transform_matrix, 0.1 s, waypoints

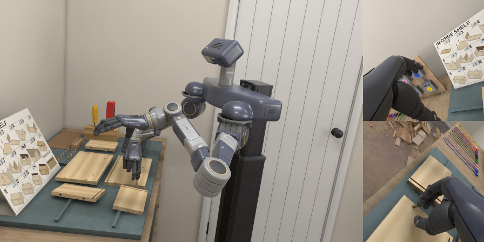R 382 -17 70, 0 2 -100, 17 98 2, 18, tips 15 29 125, 23 61 124, 6 65 125, -10 40 66, -21 39 59. L 520 160 286, 57 0 -82, -82 0 -57, 96, tips 15 12 123, 21 -106 124, 4 -106 125, -13 -107 122, -28 -104 102. Base. Camera 695 1317 678, -33 -91 -25, -94 32 10
right matrix: -0.985 0.172 -0.001 0.382 0.172 0.985 0.021 -0.017 0.004 0.020 -1.000 0.070; gripper: 0.018; thumb: 0.015 0.029 0.125; index: 0.023 0.061 0.124; middle: 0.006 0.065 0.125; ring: -0.010 0.040 0.066; little: -0.021 0.039 0.059
left matrix: -0.003 -0.820 0.572 0.520 -1.000 0.002 -0.002 0.160 0.000 -0.572 -0.820 0.286; gripper: 0.096; thumb: 0.015 0.012 0.123; index: 0.021 -0.106 0.124; middle: 0.004 -0.106 0.125; ring: -0.013 -0.107 0.122; little: -0.028 -0.104 0.102
base: 0.000 0.000 0.000

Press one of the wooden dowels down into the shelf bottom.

right matrix: -0.985 0.170 -0.003 0.382 0.170 0.985 0.006 -0.020 0.004 0.005 -1.000 0.058; gripper: 0.024; thumb: 0.015 0.030 0.125; index: 0.025 0.072 0.127; ring: -0.010 0.040 0.065; little: -0.022 0.039 0.059
left matrix: -0.003 -0.821 0.571 0.522 -1.000 0.003 -0.001 0.159 -0.001 -0.571 -0.821 0.286
